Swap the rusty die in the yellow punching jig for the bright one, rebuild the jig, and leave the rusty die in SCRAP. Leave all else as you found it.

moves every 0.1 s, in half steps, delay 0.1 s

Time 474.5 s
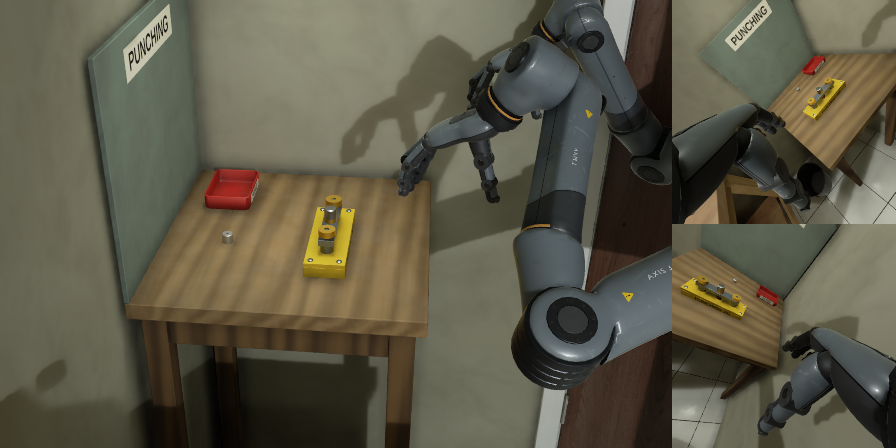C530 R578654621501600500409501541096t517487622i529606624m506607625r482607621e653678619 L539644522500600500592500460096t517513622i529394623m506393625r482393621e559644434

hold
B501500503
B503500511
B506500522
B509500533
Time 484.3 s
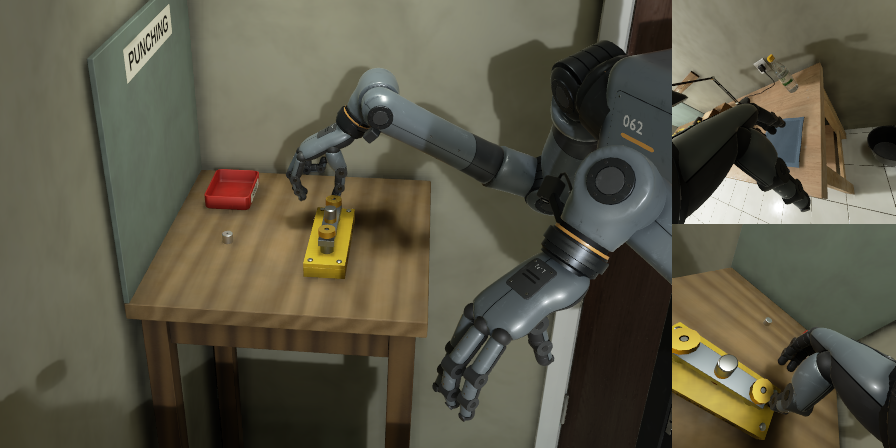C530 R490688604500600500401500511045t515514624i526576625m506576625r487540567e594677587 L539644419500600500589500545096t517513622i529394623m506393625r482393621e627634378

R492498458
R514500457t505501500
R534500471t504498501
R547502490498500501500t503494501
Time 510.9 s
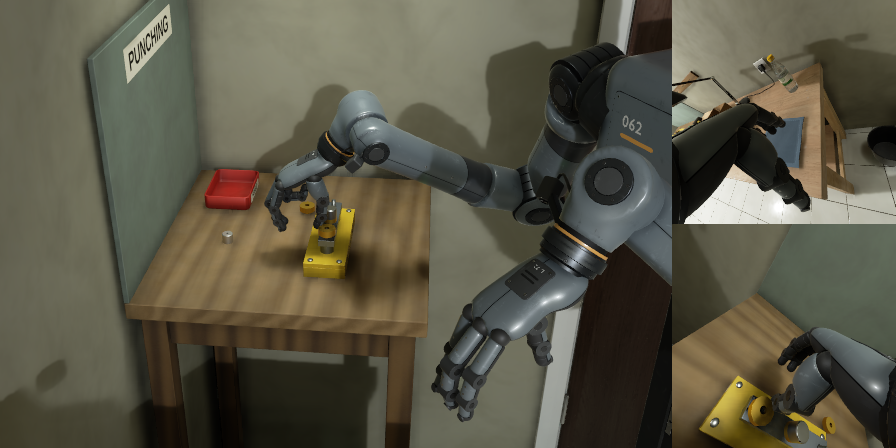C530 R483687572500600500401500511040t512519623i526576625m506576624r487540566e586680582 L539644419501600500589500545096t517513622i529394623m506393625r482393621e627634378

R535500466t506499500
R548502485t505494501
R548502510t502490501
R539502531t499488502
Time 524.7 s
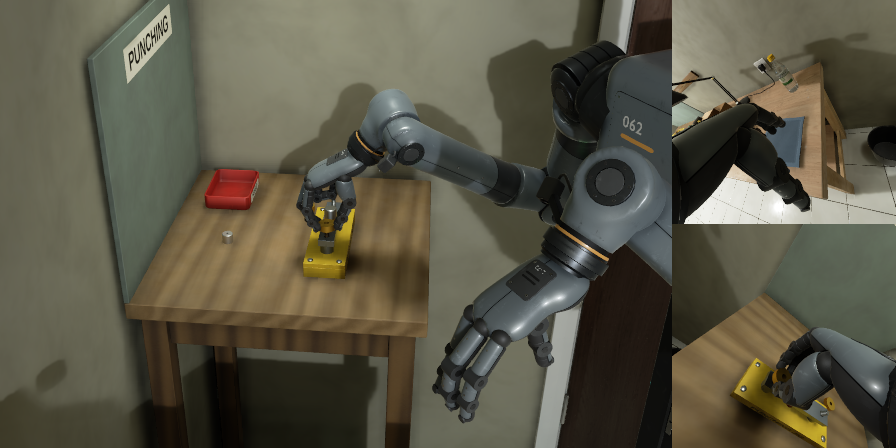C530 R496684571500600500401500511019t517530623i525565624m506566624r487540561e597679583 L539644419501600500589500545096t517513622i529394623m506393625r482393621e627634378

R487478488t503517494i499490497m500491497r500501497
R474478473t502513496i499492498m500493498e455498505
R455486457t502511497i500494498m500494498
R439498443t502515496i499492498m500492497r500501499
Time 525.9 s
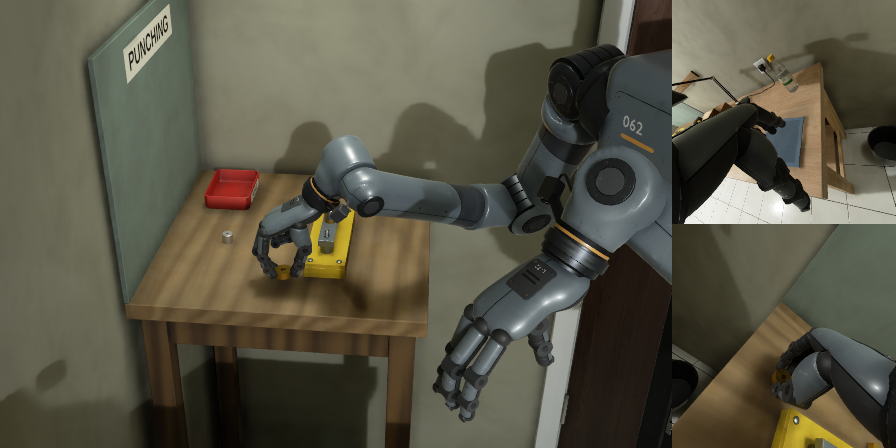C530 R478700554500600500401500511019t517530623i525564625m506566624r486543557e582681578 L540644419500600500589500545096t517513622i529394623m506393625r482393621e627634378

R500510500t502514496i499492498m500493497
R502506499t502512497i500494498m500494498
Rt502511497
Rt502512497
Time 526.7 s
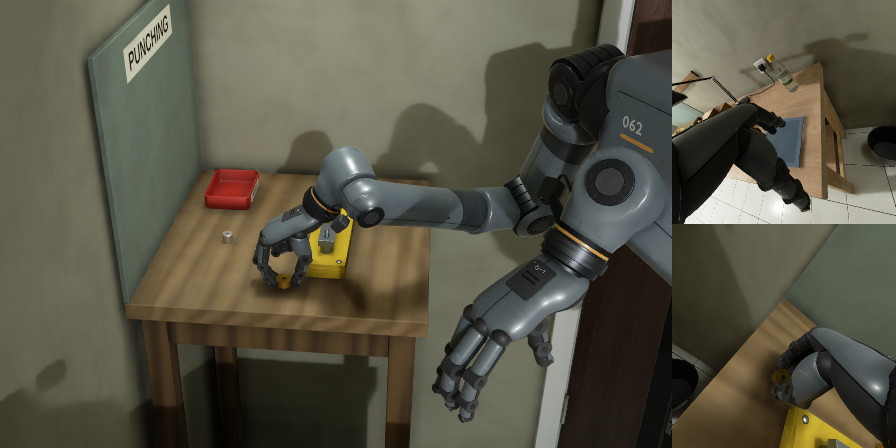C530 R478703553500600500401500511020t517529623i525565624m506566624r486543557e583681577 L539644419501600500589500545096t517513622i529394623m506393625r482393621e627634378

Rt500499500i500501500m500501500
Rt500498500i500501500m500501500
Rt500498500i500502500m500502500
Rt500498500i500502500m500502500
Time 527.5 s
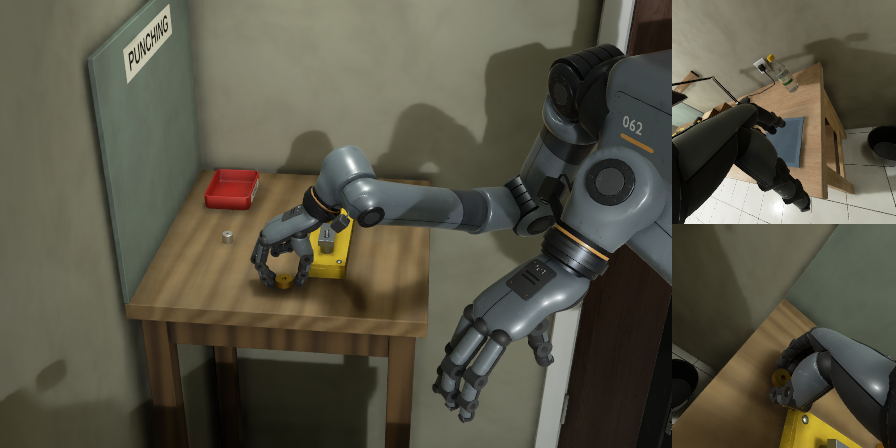C530 R478702553500600500401500511038t517520624i526574624m506575625r487542560e583681577 L539644419501600500589500545096t517513622i529394623m506393625r482393621e627634378

Ri500502500r500499505
Rr500499504
hold
hold
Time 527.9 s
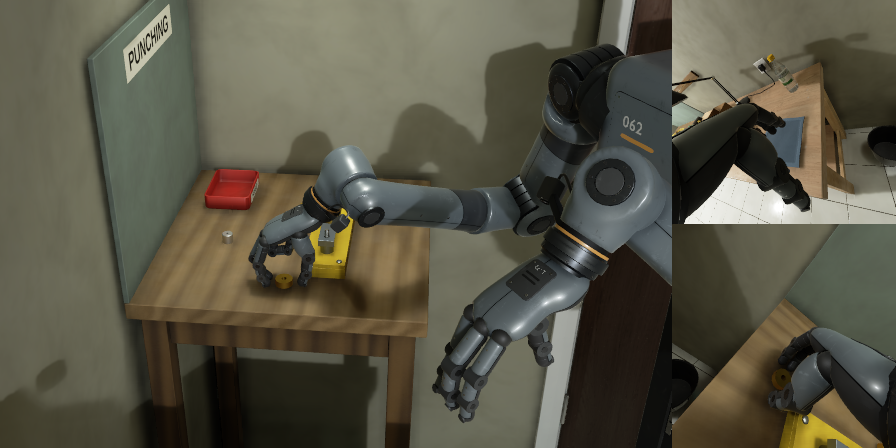C530 R478702553500600500401500511043t517517623i526577624m506577625r487541565e583681577 L539644419501600500589500545096t517513622i529394623m506393625r482393621e627634378

R501496502r500500501
R501476502
R500450500
R500426500
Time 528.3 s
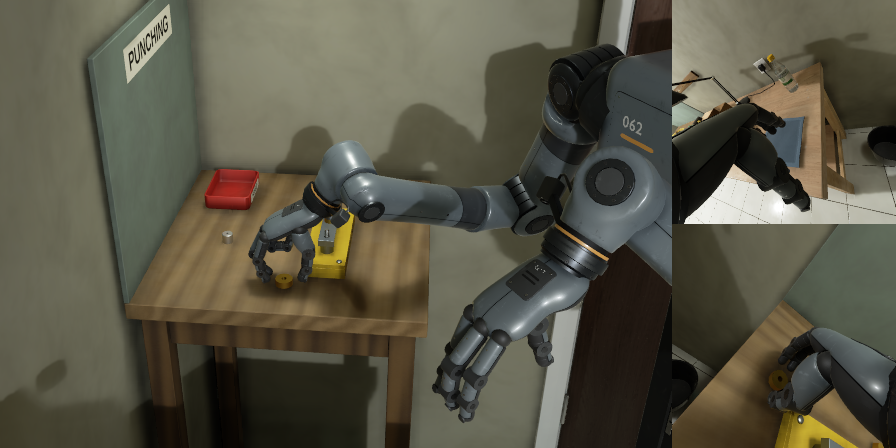C530 R478699554500600500401500511044t517517623i526577624m506577625r487541567e583681578 L539644419501600500589500545096t517513622i529394623m506393625r482393621e627634378

R502410506e462486512
R516410528
R533424556
R548456581
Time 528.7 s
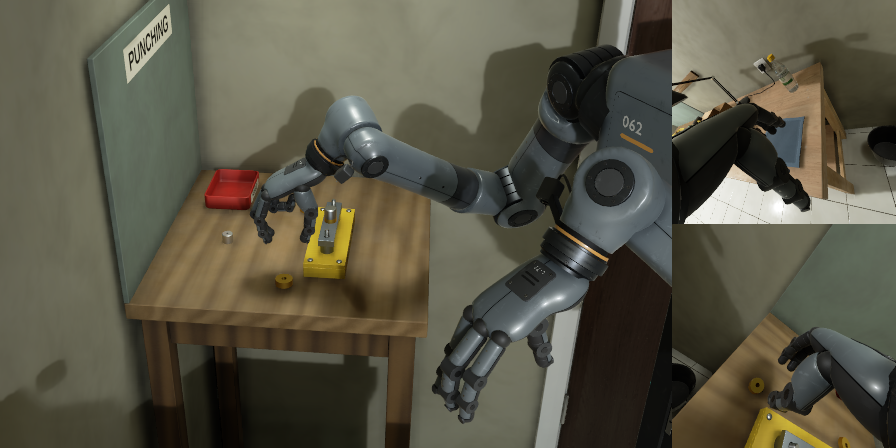C530 R481679559500600500401500511044t517517623i526577624m506577625r487541567e578678581 L539644419501600500589500545096t517513622i529394623m506393625r482393621e627634378

R557486594
R561508599
R556520593
R538544565
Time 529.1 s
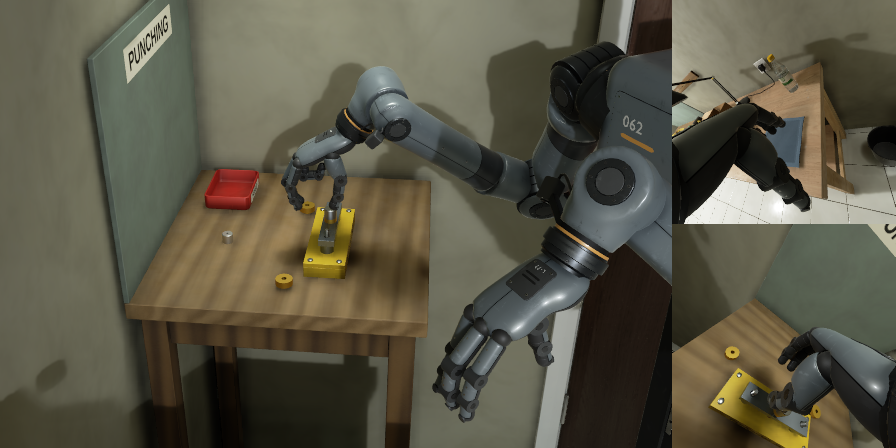C530 R494679580500600500401500511044t517517623i526577624m506577625r487541567e594678586 L540644419501600500589500545096t517513622i529394623m506393625r482393621e627634378

R520564533
R506564511
R501548502
R499526498
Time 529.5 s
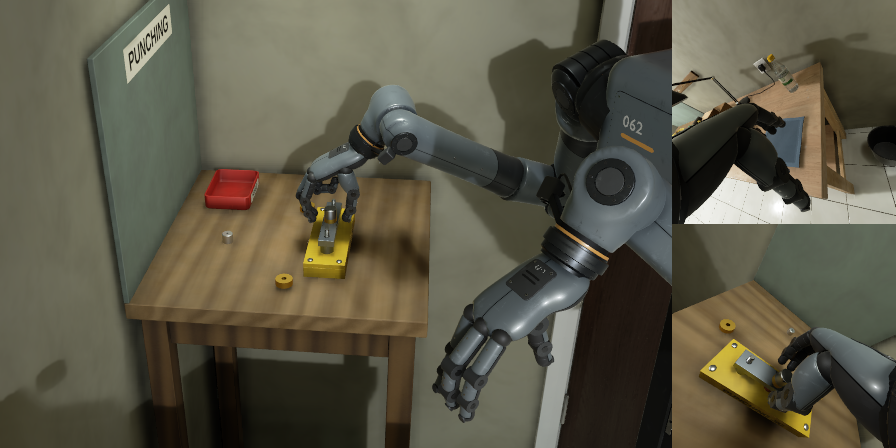C530 R497691584500600500401500511044t517517623i526577624m506577625r487541567e603678583 L539644419501600500589500545096t517513622i529394623m506393625r482393621e627634378

hold
hold
hold
Rt500505500i500495500m500495500
hold
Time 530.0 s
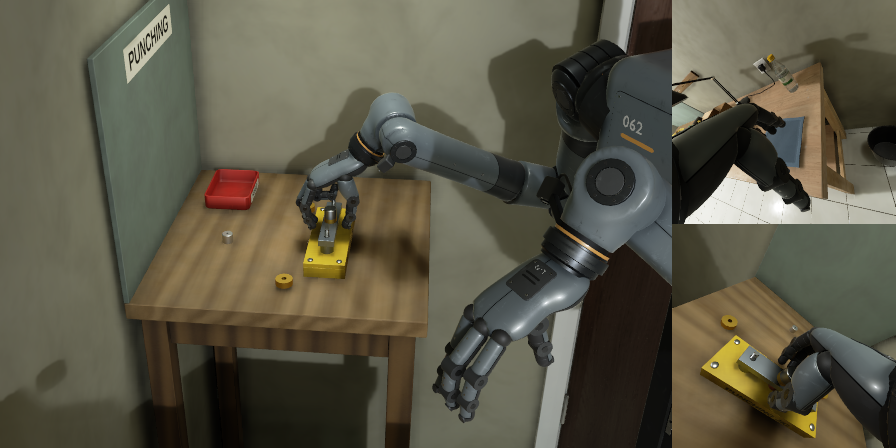C530 R497692584500600500401500511043t517517623i526577624m506577625r487541567e603678583 L539644419500600500589500545096t517513622i529394623m506393625r482393621e627634378

Ri500496500m500495500
Rt500504500i500496500m500495500
Ri500496500m500495500
Rt500504500i500496500m500495500
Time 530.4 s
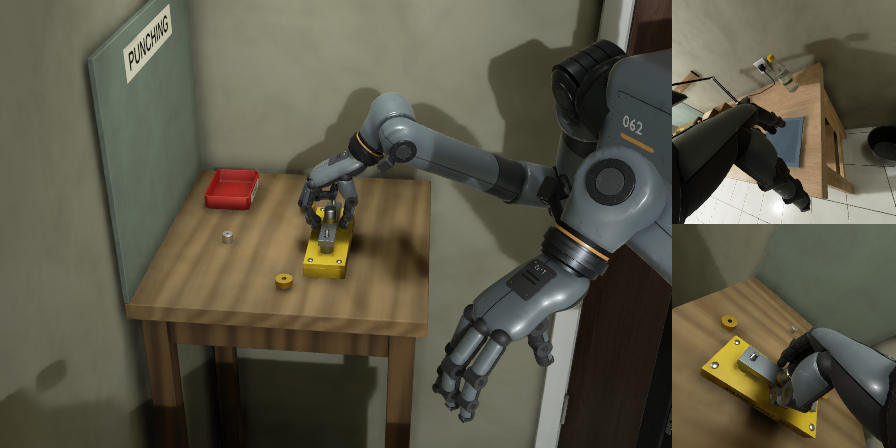C530 R497692584500600500401500511030t517523624i526570624m506569625r487541567e603678583 L539644419500600500589500545096t517513622i529394623m506393625r482393621e627634378

Rt500504500i500496500m500495500
Rt500499500i500496500m500495500
Ri500496500m500499500
Ri500498500m500500499
Rt500509498i500497499m500495498r500500499
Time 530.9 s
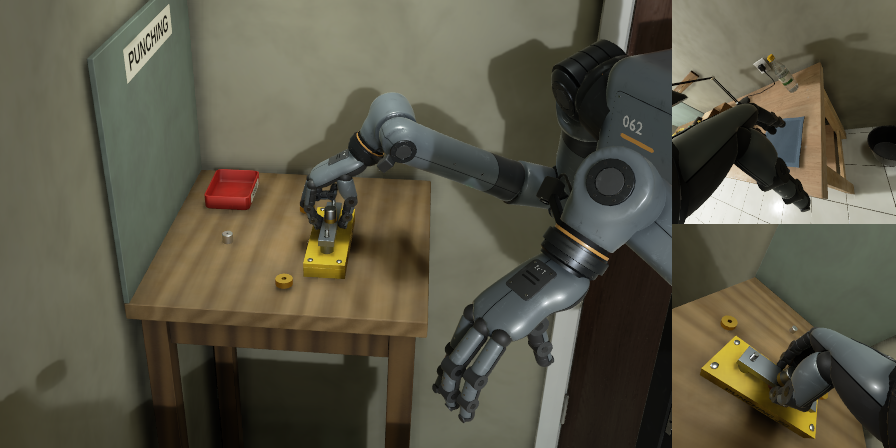C530 R496692584500600500401500511026t517523624i525565625m506566625r487541567e603678583 L539644419501600500589500545096t517513622i529394623m506393625r482393621e627634378

R503500501t501518496i500494498m500491497r500500497
Rt502523494i499491497m500489496
Rt502521494r500500497
Ri499490497m500488495r500500497
Rr500500497
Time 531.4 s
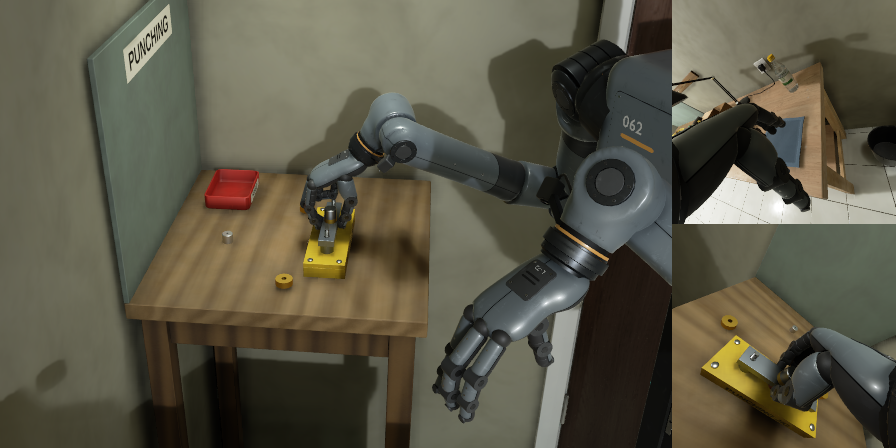C530 R497692584500600500401500511023t517526623i525565624m506565625r487541564e603678583 L539644419501600500589500545096t517513622i529394623m506393625r482393621e627634378

Rr500500497
hold
Rr500501497
hold
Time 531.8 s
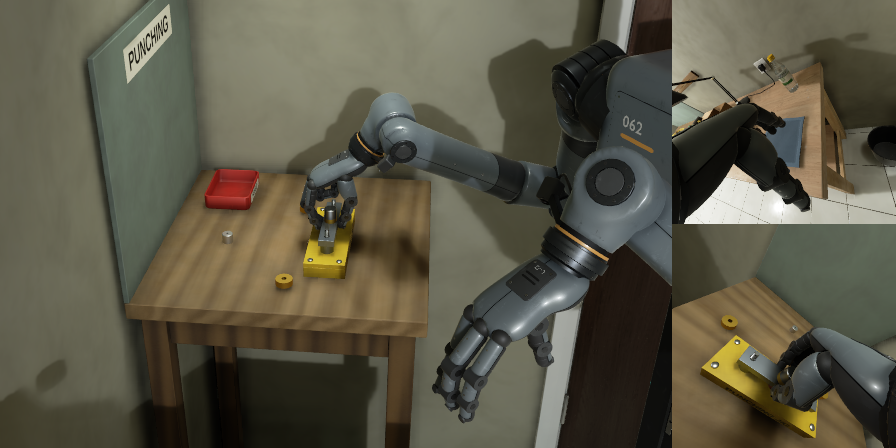C530 R497692584500600500401500511023t517526623i525565624m506565625r487541559e603678583 L539644419501600500589500545096t517513622i529394623m506393625r482393621e627634378

hold
Rr500501498
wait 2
R500496500
R500490500
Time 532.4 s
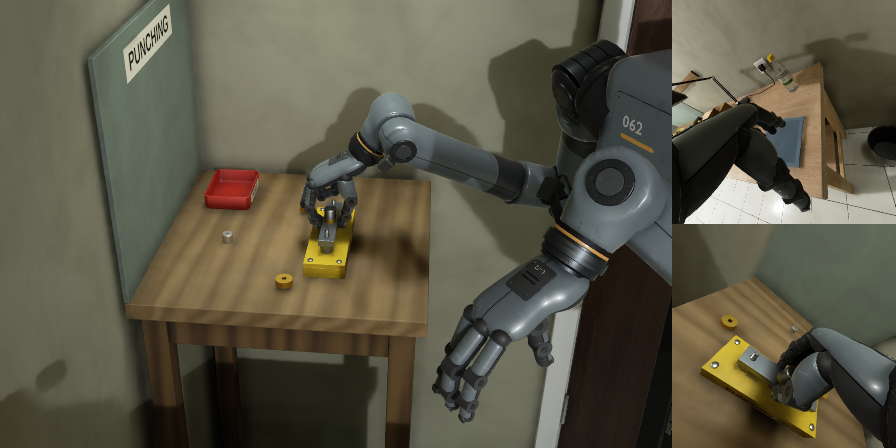C530 R497692584500600500401500511023t517526623i525565624m506565625r486542556e603678583 L539644419501600500589500545096t517513622i529394623m506393625r482393621e627634378

R500482500
R500472500
R500466500
R500462500
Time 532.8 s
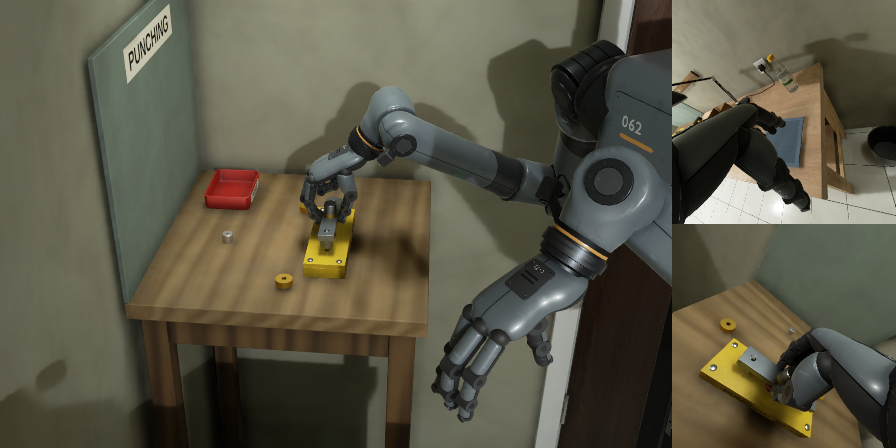C530 R497688584500600500401500511023t517526623i525565624m506565625r486542556e601678584 L539644419501600500589500545096t517513622i529394623m506393625r482393621e627634378

R500460500
R503462501
R500462500
R494460500
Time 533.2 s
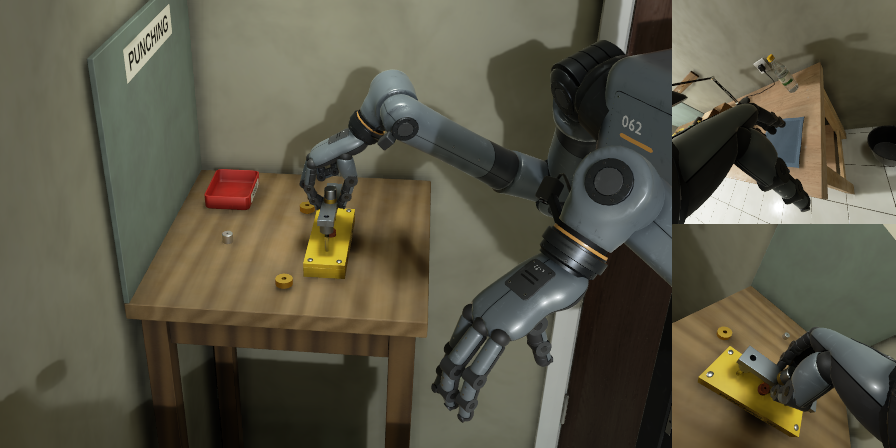C530 R497681584500600500401500511023t517526623i525565624m506565625r486542556e599677586 L539644419501600500589500545096t517513622i529394623m506393625r482393621e627634378

R477464502
R455474503
R432488505
R415502507
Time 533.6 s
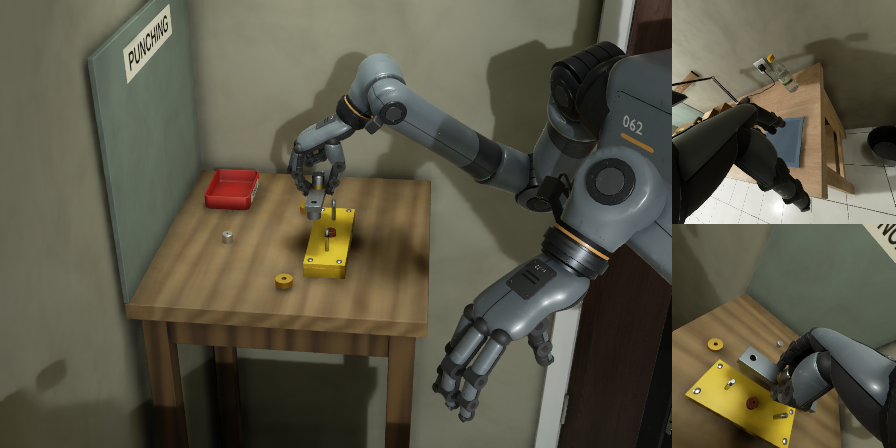C530 R489675585500600500401500511023t517526623i525565624m506565625r486542556e590676588 L539644419500600500589500545096t517513622i529394623m506393625r482393621e627634378

R422524507
R446554504
R472570504
R492570501
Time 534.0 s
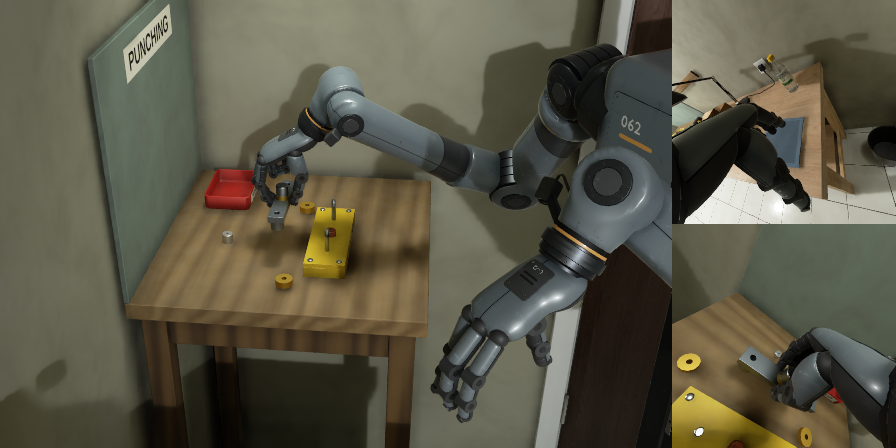C530 R474686586501600500401501511023t517526623i525565624m506565625r486542556e579675587 L539644419501600500589500545096t517513622i529394623m506393625r482393621e627634378

R502558499
R503546497
R502532499
R502518499
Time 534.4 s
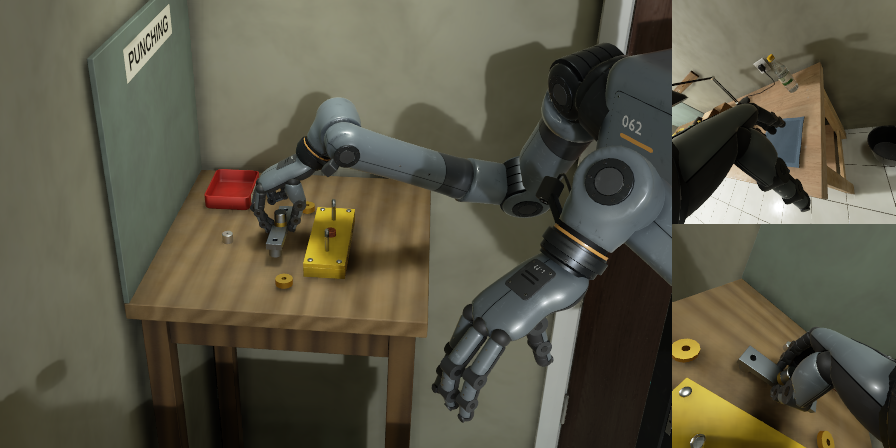C530 R474697586500600500401500511023t517526623i525565624m506565625r486542556e583677585 L539644419501600500589500545096t517513622i529394623m506393625r482393621e627634378

R502508499
R502502499
R502500499
hold
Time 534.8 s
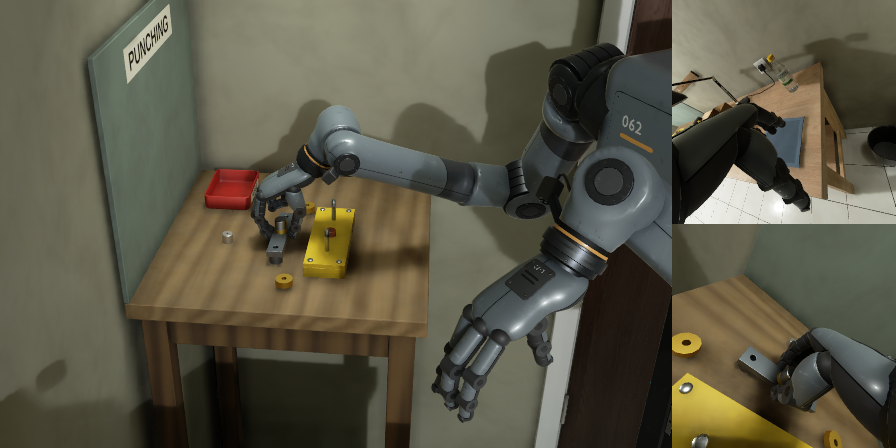C530 R474699587500600500401500511023t517526623i525565624m506565625r486542556e583678585 L539644419501600500589500545096t517513622i529394623m506393625r482393621e627634378

hold
R502500499t501510498i500495499m500494498
Rt500499500i500499500m500499500
Ri500501500m500501500
Rt500499500i500502500m500502500
Rt500499500i500502500m500502500
Rt500498500i500503500m500503500
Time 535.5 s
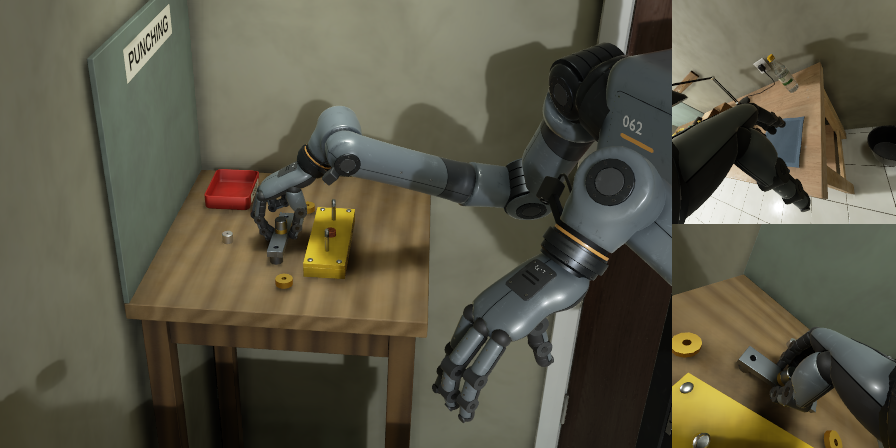C530 R474699586500600500401500511028t517523624i525567625m506567625r486542556e584678585 L539644419501600500589500545096t517513622i529394623m506393625r482393621e627634378

Rt500492500i501508500m500509500r500499504
Rt500493500i501508500m500509500r500498506
Rr500498508
Rt500499500i500503500
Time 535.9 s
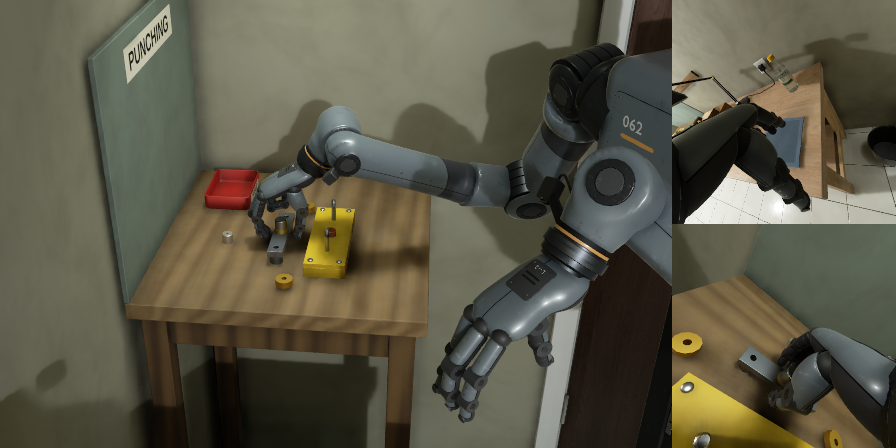C530 R474699586500600500401500511042t517517624i526575625m506576625r487541561e584678585 L539644419501600500589500545096t517513622i529394623m506393625r482393621e627634378

Rr500500504
hold
hold
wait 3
R500486500
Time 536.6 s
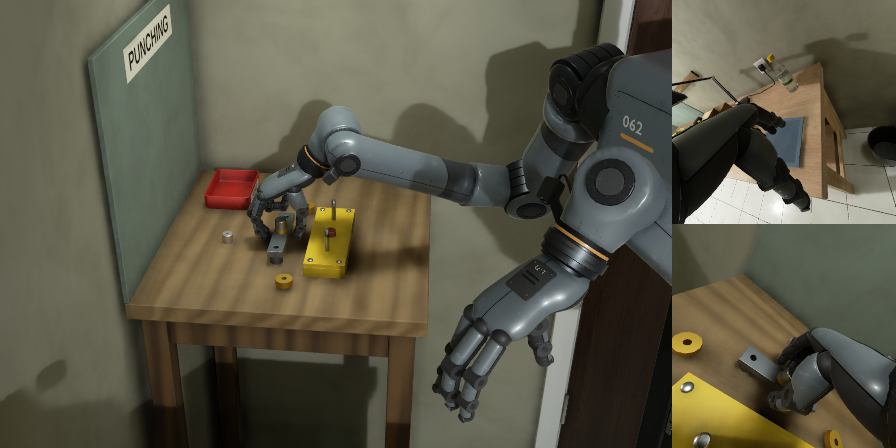C530 R474699586500600500401500511044t517517624i526577625m506577625r487540566e584678585 L539644419501600500589500545096t517513622i529394623m506393625r482393621e627634378

R500464500
R508444499
R525432500
R551442499
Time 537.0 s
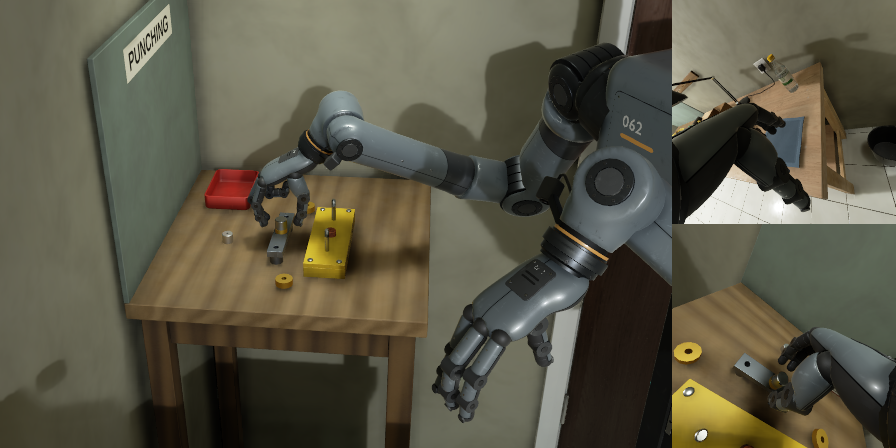C530 R477688586500600500401500511044t517517624i526577625m506577625r487540566e583676587 L539644419501600500589500545096t517513622i529394623m506393625r482393621e627634378

R580468497
R589490498
R578498500
R552500498
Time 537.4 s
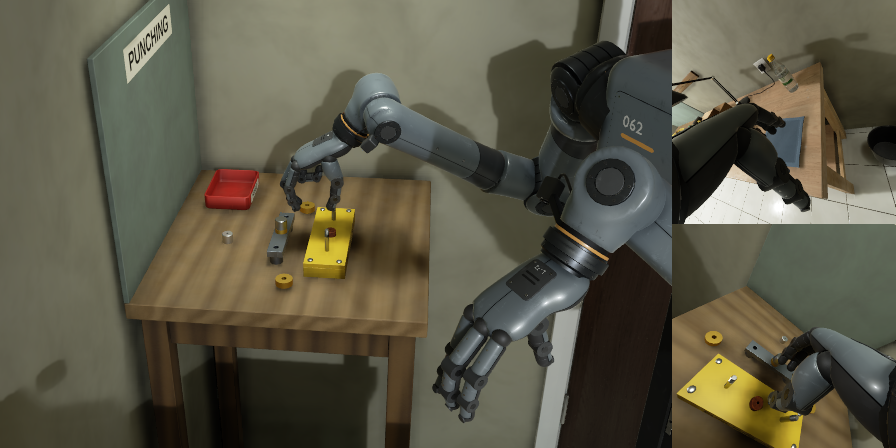C530 R494684586499600500401499511044t517517624i526577625m506577625r487540566e597677586 L540644419501600500589500545096t517513622i529394623m506393625r482393621e627634378

R523502498
hold
hold
hold
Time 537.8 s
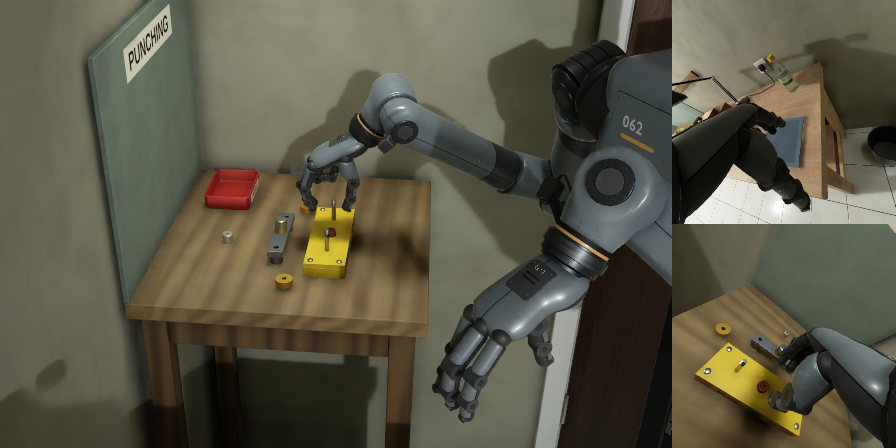C530 R497684586500600500401500511044t517517624i526577625m506577625r487540566e600677586 L539644419501600500589500545096t517513622i529394623m506393625r482393621e627634378

Rt500499500i500502500m500499499
Rt500493501i501508502m500490495
Rt500483501i502518501m500477481
Rt500476499i502523499m500471463
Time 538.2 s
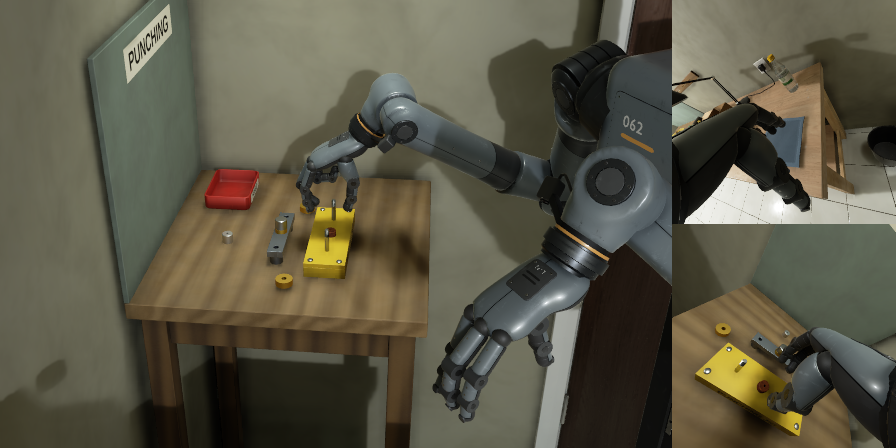C530 R497684585500600500401500511050t516509625i527587626m506564617r487540566e600677586 L539644419500600500589500545096t517513622i529394623m506393625r482393621e627634378

Rt501478497i502519497m500480459
Ri501510498
hold
Rm500499496
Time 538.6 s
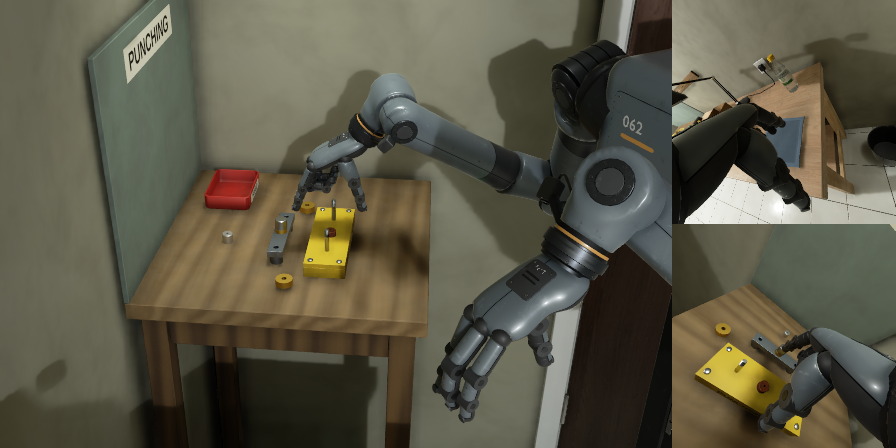C530 R497684586500600500401500511071t517488622i529606624m506544577r487540566e600677586 L539644419501600500589500545096t517513622i529394623m506393625r482393621e627634378

hold
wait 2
R500508500t500505501i500499500
R500516500t499513502i499494501
R500520500t500516499i499489501
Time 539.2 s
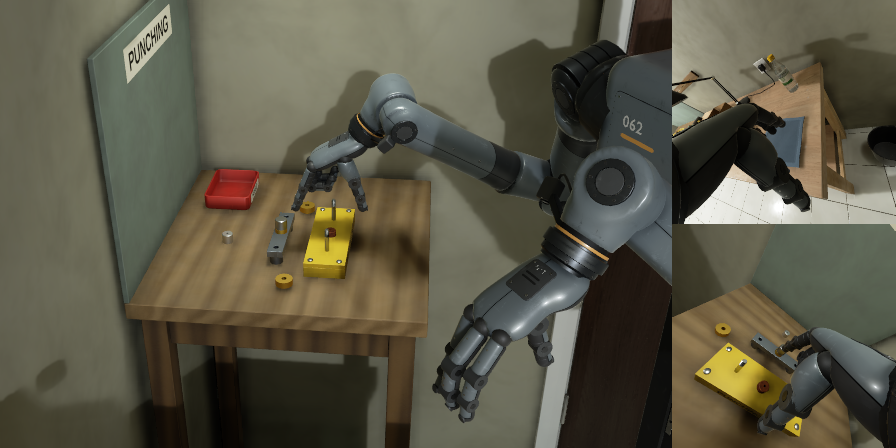C530 R497685586500600500401500511067t517490622i529604624m506544575r487540566e601677585 L539644419501600500589500545096t517513622i529394623m506393625r482393621e627634378

R500520500t500515494i499485498
R500518500t500513488i499487495
R500518500t500512486i499488488
R500520500t500511491i499489487
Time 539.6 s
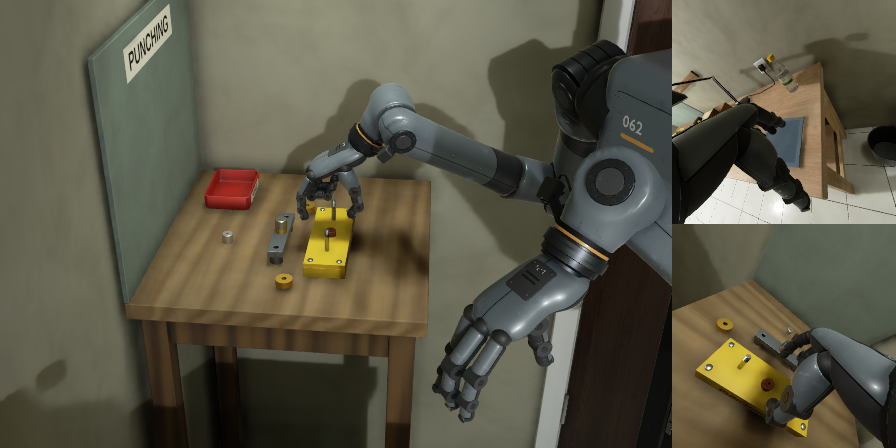C530 R496689586500600500401500511040t517509617i527587622m506544575r487540566e602678585 L539644419501600500589500545096t517513622i529394623m506393625r482393621e627634378

R500520500t500510495i499490490
R500520500t500503499i499491496
R500518500t500503500i500497499
R502518499t500499500
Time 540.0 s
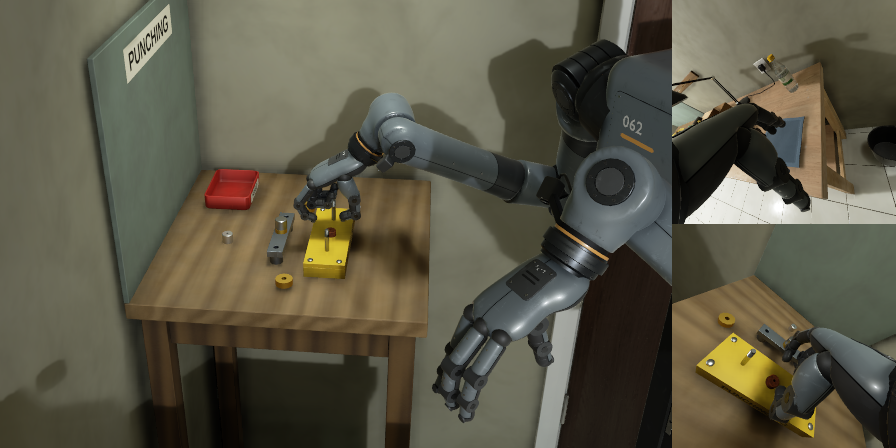C530 R496693586500600500401500511021t517521608i526573609m506544575r487540566e603678583 L539644419501600500589500545096t517513622i529394623m506393625r482393621e627634378

R502520499t501507498i500493497m500500499r500500499
R500520500t500499500i500498500m500501500r500500501
R500518500t500503499i500496499m500500499r500500501
R500516500t501513497i499489496m500500497r500500498
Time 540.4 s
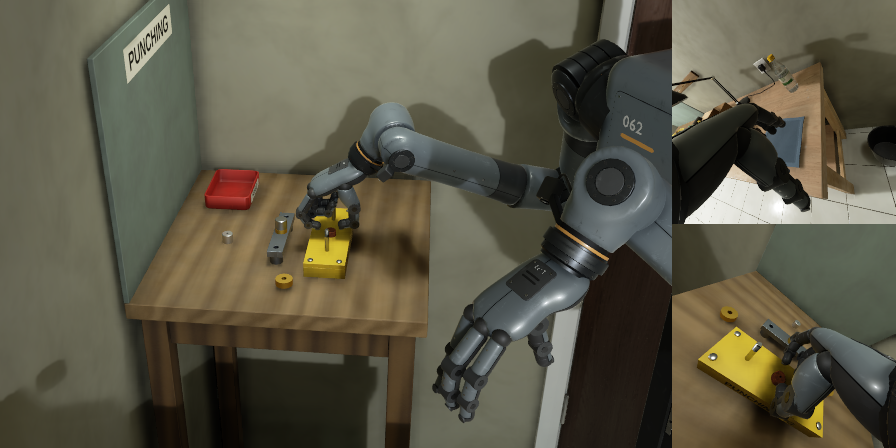C530 R497698586500600500401500511017t518523607i526569608m506544574r487540566e605679582 L539644419501600500589500545096t517513622i529394623m506393625r482393621e627634378

R500514500t500500501i500501501m500500501r500499500
Rr500500501
Rt499492502m500500502
hold
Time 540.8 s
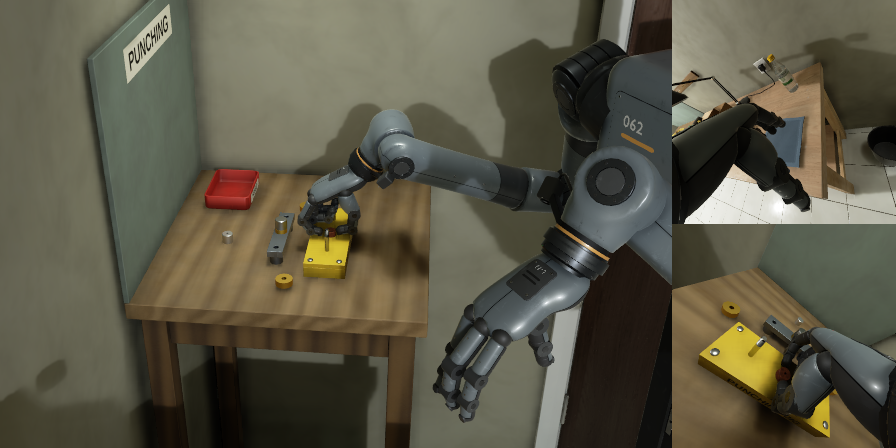C530 R497700586500600500401500511014t518525607i526568609m506544575r487540567e606679582 L540644419500600500589500545096t517513622i529394623m506393625r482393621e627634378

Rt499496500i500502500
Rt500501500i500498500
Rt500504500i500495500
hold
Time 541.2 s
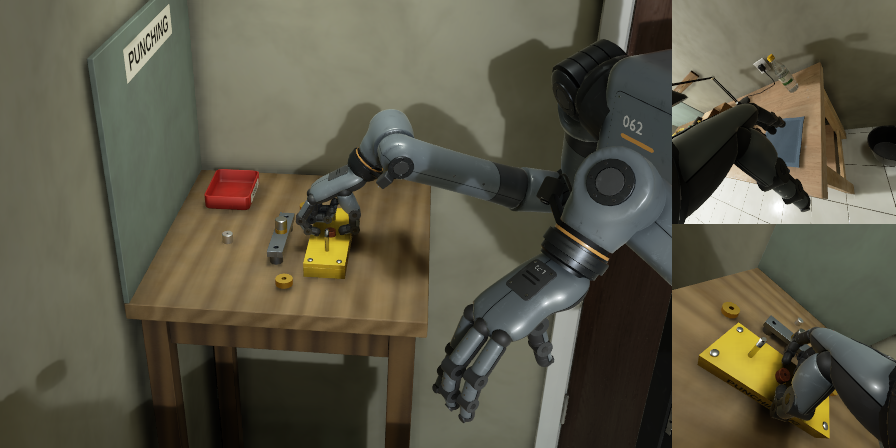C530 R497700585500600500401500511016t517524607i526567609m506544575r487540567e606679582 L540644419500600500589500545096t517513622i529394623m506393625r482393621e627634378

Rt500504500i500495500
Ri500495500
Rt500502500i500495500
Rt500503500i500495500
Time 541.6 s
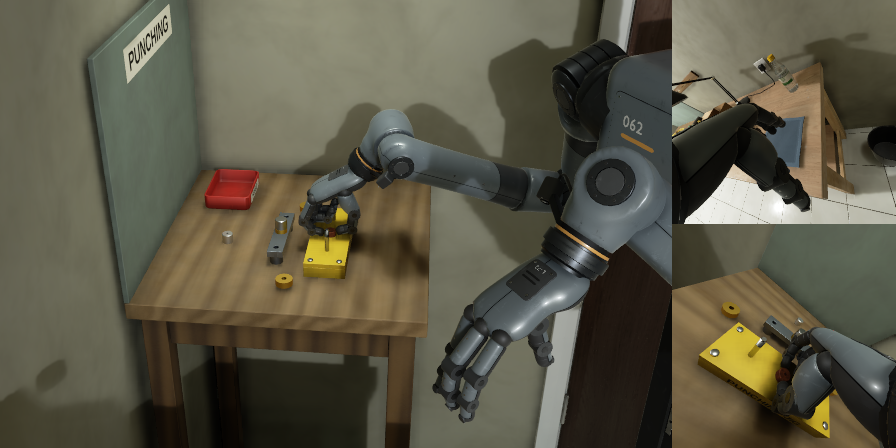C530 R497700585500600500401500511009t517527607i525561609m506544575r487540567e606679582 L539644419500600500589500545096t517513622i529394623m506393625r482393621e627634378

Rt500500501i500500501
Rt500501500i500499499m500500499r500500499
Rt501503499i500497498m500500497r500500497
Rt501505498i500495497
Rm500500497r500500497
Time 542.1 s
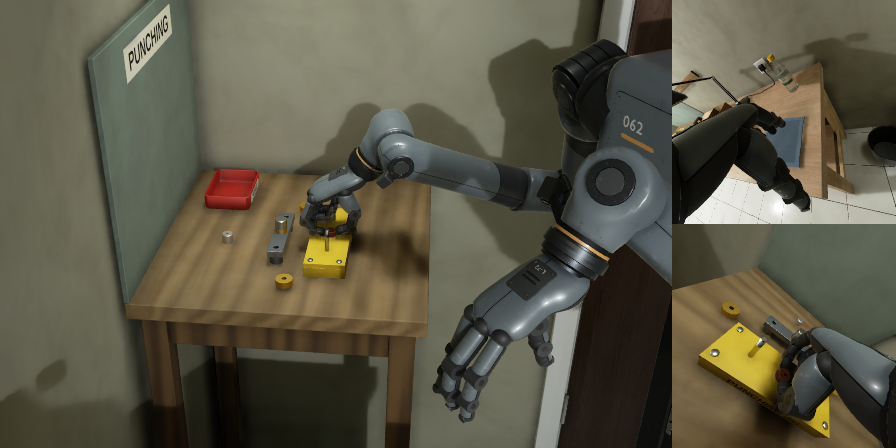C530 R497700585500600500401500511007t517529607i525560608m506544573r487540565e606679582 L539644419500600500589500545096t517513622i529394623m506393625r482393621e627634378

Rt500505498i499493497m500500497r500500497
Rm500500497r500500497
Rt501505499m500500497r500500497
R501498502m500500497r500500497
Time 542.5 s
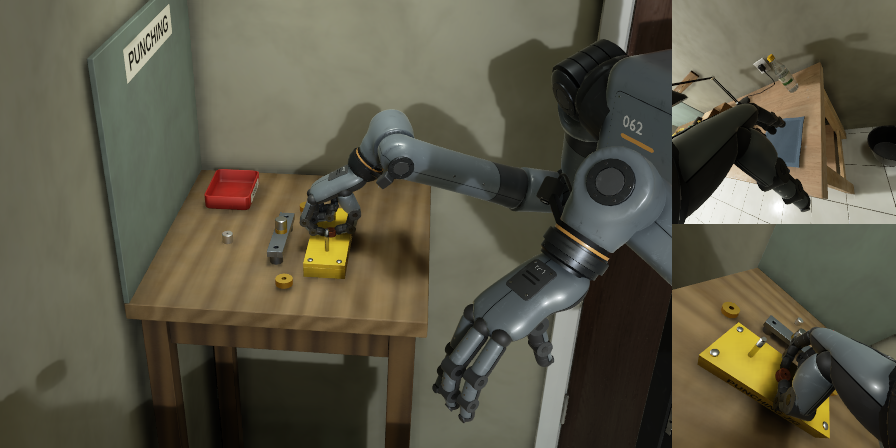C530 R496700585500600500401500511006t517529607i525560609m506544569r487540561e606679582 L539644419500600500589500545096t517513622i529394623m506393625r482393621e627634378

R501484502
R500464500m500500497r500501497
R499440503
R493428509500502500500
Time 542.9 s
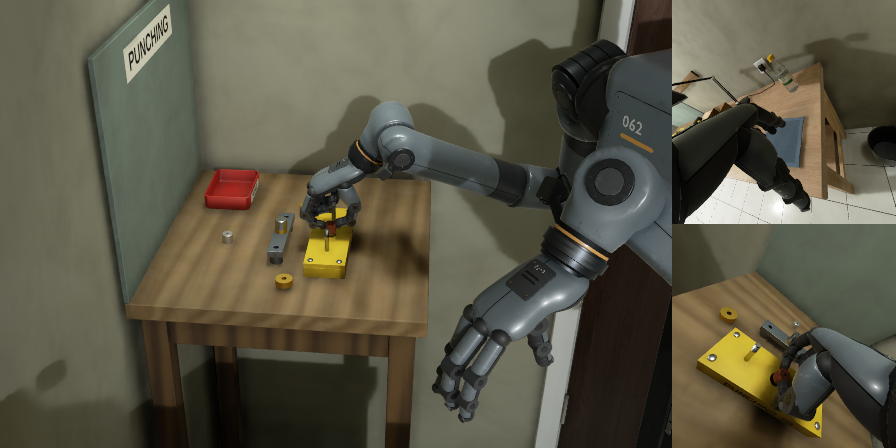C530 R496693586500600500401500511006t517529607i525560609m506544565r487541557e603678583 L539644419501600500589500545096t517513622i529394623m506393625r482393621e627634378

R468432530500516500500m500501498r500501499
R443448554500532500500
R426472573500540500500
R418490580500542500500
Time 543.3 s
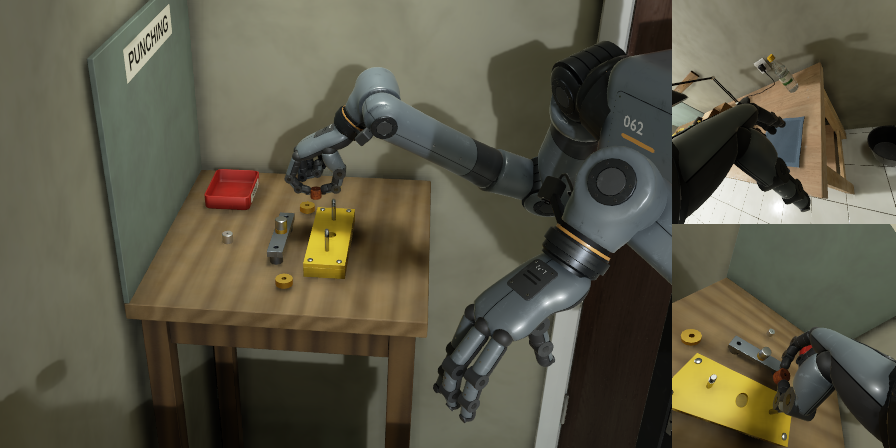C530 R486682596500600500405500531007t517529607i525560609m506545564r487542557e588677587 L539644419500600500589500545096t517513622i529394623m506393625r482393621e627634378

R417498583502544499500
R418500584502546499500e414474509
R419500584503546501500e415468507
R419500584503548501500e413462499
